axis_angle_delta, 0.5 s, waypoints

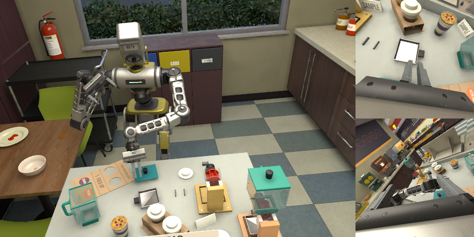R 378 -86 413, 66 74 -16, 62 -65 -44, 110. L 618 77 95, 66 21 -72, 30 -95 -1, 14. Base. Camera 1545 396 1043, -83 -10 -56, -7 100 -6

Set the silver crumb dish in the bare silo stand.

right position: 0.0 0.0 0.0
left position: 1.5 -0.9 -3.0; rotation: 0.04 -0.98 0.17 0.8
base: 0.0 0.0 0.0
